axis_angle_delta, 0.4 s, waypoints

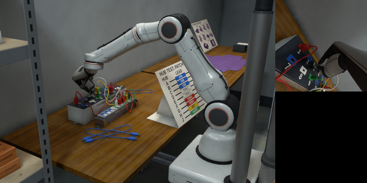R 789 -90 994, 6 -58 -81, 100 0 8, 0, tips 21 54 176, 23 78 178, 9 64 90, -14 61 79, -31 59 72. Base. Camera -224 1035 1560, 50 -79 -36, -84 -54 1

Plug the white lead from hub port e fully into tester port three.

position: -0.1 0.0 -0.3; rotation: 0.99 0.01 -0.14 16.9; thumb: 0.2 1.6 -0.5; index: 0.3 -1.6 -0.6; middle: 0.0 0.0 0.0; ring: -0.1 0.0 0.0; little: 0.1 0.0 0.0
base: 0.0 0.0 0.0
